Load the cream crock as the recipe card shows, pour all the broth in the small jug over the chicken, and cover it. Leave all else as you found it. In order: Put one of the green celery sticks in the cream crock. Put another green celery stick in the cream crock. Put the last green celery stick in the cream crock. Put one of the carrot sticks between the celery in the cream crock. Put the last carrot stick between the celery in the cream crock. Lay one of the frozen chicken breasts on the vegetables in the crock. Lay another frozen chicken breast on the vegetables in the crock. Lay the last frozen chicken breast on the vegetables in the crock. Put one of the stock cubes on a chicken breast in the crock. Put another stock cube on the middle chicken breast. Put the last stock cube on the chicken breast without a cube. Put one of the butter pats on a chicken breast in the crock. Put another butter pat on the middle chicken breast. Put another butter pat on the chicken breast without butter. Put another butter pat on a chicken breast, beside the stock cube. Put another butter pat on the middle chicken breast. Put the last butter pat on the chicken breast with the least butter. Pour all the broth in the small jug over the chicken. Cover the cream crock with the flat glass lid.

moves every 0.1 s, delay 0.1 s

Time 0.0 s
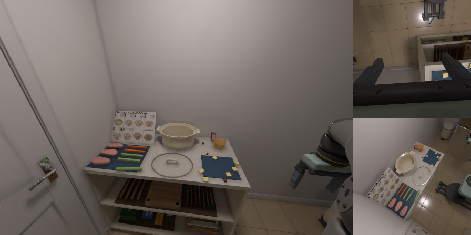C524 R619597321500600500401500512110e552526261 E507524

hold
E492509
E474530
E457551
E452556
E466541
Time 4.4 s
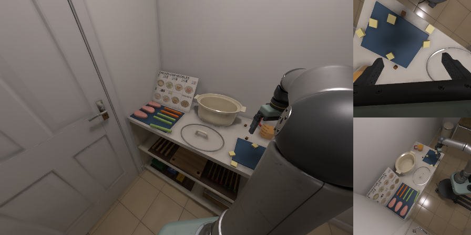C538 R598591345500600500400500492110e543521274 E495538

R493502503500498500460
R485505508500496500460
R472510514500494500460
R461514520500491500463
R454516523500489500500
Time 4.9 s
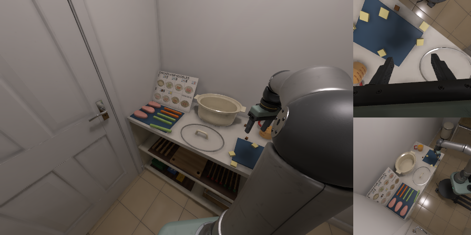C538 R588595350500600500401500484070e542521274 E495538

R451517525500488500500
R449517526500488500500
R450517526500488500500
R450517525500488501500
R450518525500488501500
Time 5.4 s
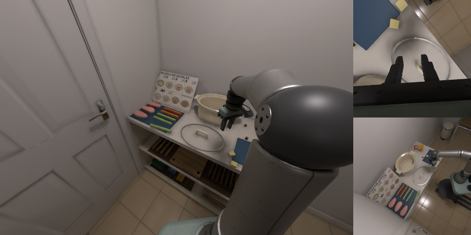C538 R561604364501600499408500462033e540522279 E495538

R450517526501488500500
R450517525501488500500
R451517525500488500500
R451517525500488500500
R450518525500488501500
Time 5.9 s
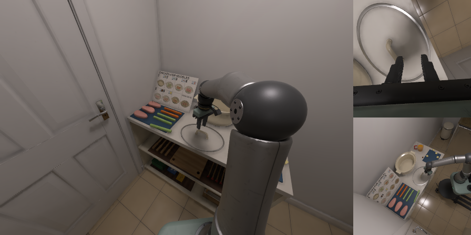C538 R533614378501600499419500441033e536525292 E495538

R449518525501488501500
R450517526501488500500
R451517525500488500500
R450518525500488501500
R450517525501488500500
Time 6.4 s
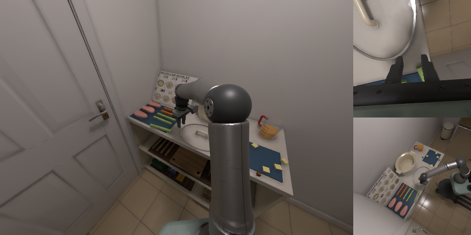C538 R505624393500600499435500424033e529534309 E495538

R450517525501488500500
R451517525500488500500
R453517524500488500500
R457515522501490501500
R470511516501493501500
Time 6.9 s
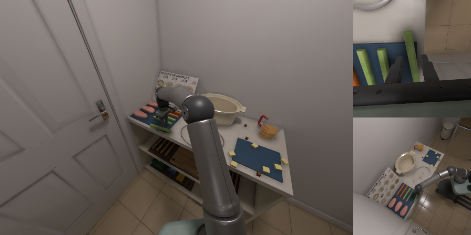C538 R478633407501600500454500411033e517549327 E495538

R482507509500495500500
R491502504
hold
R501500500
hold
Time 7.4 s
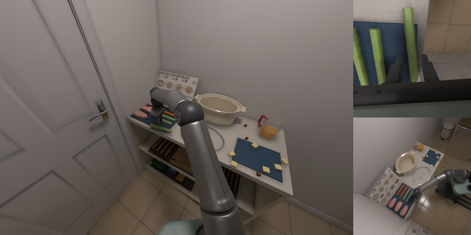C538 R470635410500600500460500408033e511557332 E495538

hold
hold
R500506500
R500512500
R500518500
R501521501
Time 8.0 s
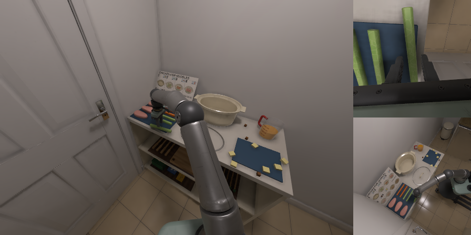C538 R470638410500600500460500409033e511558332 E495538

R501520500
R501514500
R500507500
hold
hold
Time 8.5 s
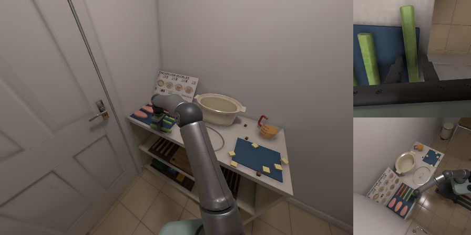C538 R471647410500600500460500409033e511560334 E495538

R500500500500500500483
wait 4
R500500500500500500496
hold
hold
R501492500
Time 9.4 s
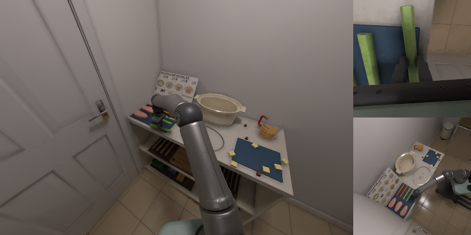C538 R471647410500600500460500409018e511561334 E495538

R504483500501500500500
R515472502502500499500
R529466503503501498500
R541465504505502498500
R548466505506502497500
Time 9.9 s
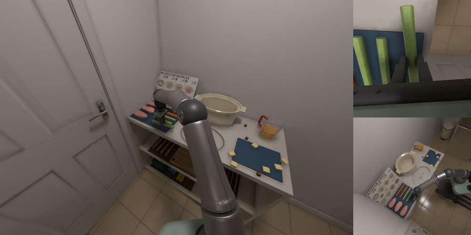C538 R478636411502600503459503409018e514554330 E495538

R552467505506501497500
R552468506506501497500
R552468507506502497500
R552470509506502497500
R553474512506501497500
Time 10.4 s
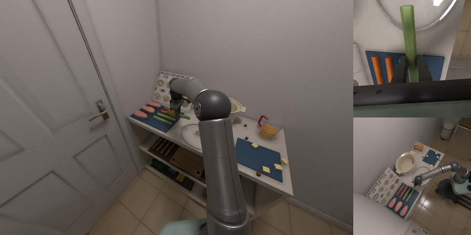C538 R503619414507599513457515411018e526542320 E495538

R555477516507501497500
R555481520507502497500
R555485523507502496500
R554490528507502496500
R553493530507502497500
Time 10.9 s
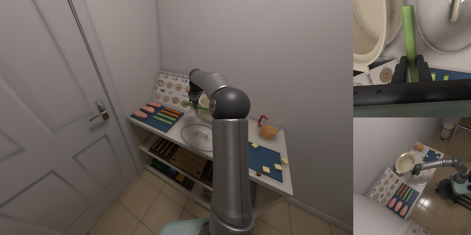C538 R536605424514595526456530415018e536540318 E495538

R552498532507501498500
R551501535507501497500
R550502536507502497500
R549502536507501498500
R547502534507501498500
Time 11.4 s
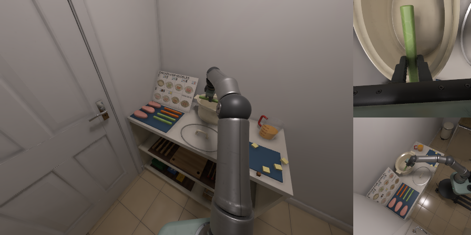C538 R566604442519591538455542421018e546551330 E495538

R543503532506501497500
R530502523505501498500
R519501514503501499500
R508499507
R502501503
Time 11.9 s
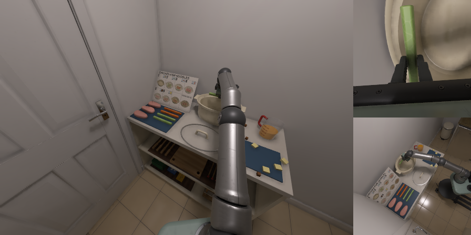C538 R586605456523586546455551426018e554572343 E495538

hold
hold
hold
hold
R500506500
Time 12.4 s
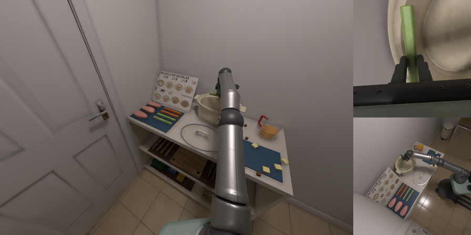C538 R586605457523586546455551427018e554574343 E495538

R500515500499500500500
R501528500497501501500
R501538500496501501500
R500543501496501501500
R500544500496501501500
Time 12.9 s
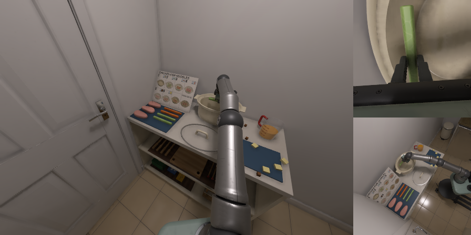C538 R586619457523588541454547425018e555575344 E495538

R500545500496502501500
R500541500497502501500
R500532500497501501500
R500524500
R500516500
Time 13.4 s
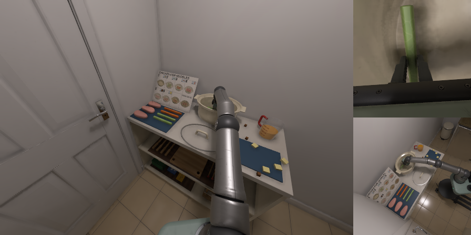C538 R587640457522591535451541423018e555584348 E495538

R500510500500500500510
R500505500500500500507
R500502500
hold
hold
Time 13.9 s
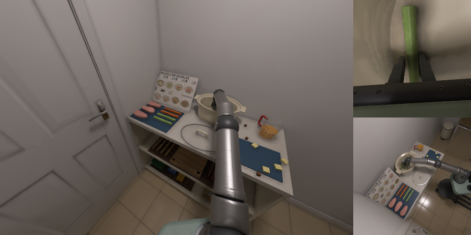C538 R587645457522591535451541423025e555586348 E495538

hold
R500491500
R500480500
R499463500502499500500
R499449500504499499500
R500441499506499498500
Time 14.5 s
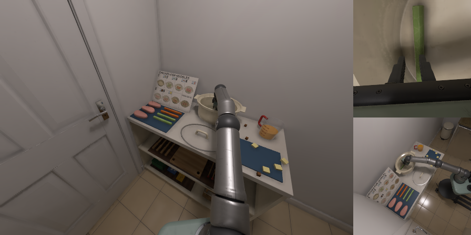C538 R586633457522590537452543424025e555583347 E495538

R498440500506499498500
R486442497504500500500
R471450494501500501500
R456463490498499502500
R446476488495499504507
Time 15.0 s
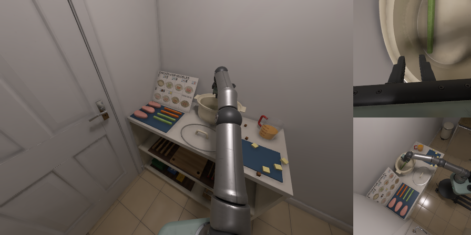C538 R577602455522587543453549426025e551571343 E495538

R440489487494500505500
R439501487493500504500
R440511487493499504500
R441521487493499505500
R443525487493500505500
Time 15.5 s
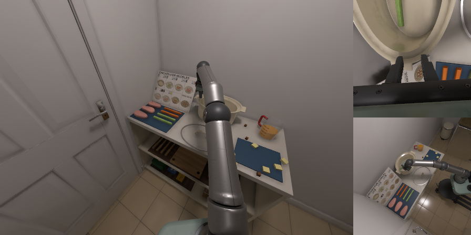C538 R544601448514593533450535421032e538564340 E495538

R443527488493500505500
R443528488493500504500
R444528487493500504500
R444527487493499505500
R444527488493499505500
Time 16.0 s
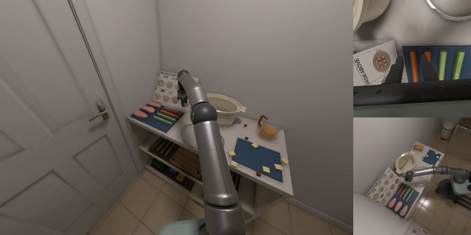C538 R512616441506598520448520417032e526564340 E495538

R443527488493500504500
R443527488493500504500
R446526488494499505500
R451523489494499504500
R464517492496500503500
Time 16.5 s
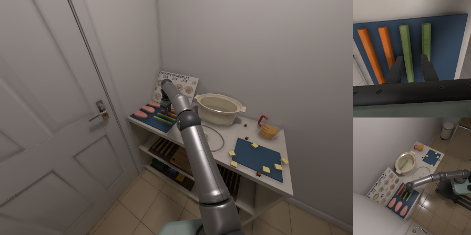C538 R481631434498600507448505415032e512576344 E495538

R477512495497500502500
R490504498
R496502500
hold
hold
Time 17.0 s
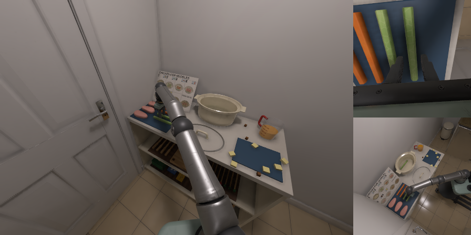C538 R472635432495600504448501415032e506586346 E495538

R500506500
R500512500
R499518501
R499521501
R499520501499500500500
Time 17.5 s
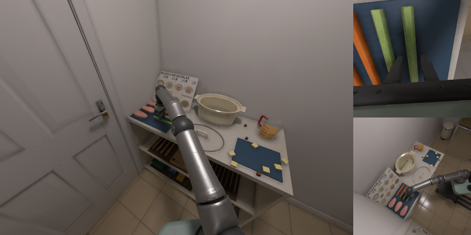C538 R472641433495600503448501415032e507585346 E495538

R500514501
R500508500
hold
R500500500
R499501500500500500484
